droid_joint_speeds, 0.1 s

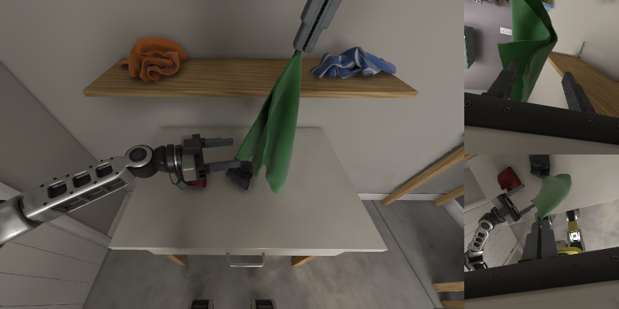R joints 146 33 -112 98 -42 85 64, 379 -99 1281, 8 18 -98, -9 -98 -18, 2. L joints 36 48 -60 114 131 -22 102, 401 1 1032, 22 -97 -8, 98 22 0, 66. Torso joints 474. Base. Head 0 49. Camera 118 0 1345, 66 0 -75, 0 -100 0

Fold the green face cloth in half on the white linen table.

[0.00, 0.00, 0.00, 0.00, 0.00, 0.00, 0.00, 0.97, 0.00, 0.00, 0.00, 0.00, 0.00, 0.00, 0.00, 0.40, 0.000, 0.000, 0.000, 0.00, 0.00, 0.00]
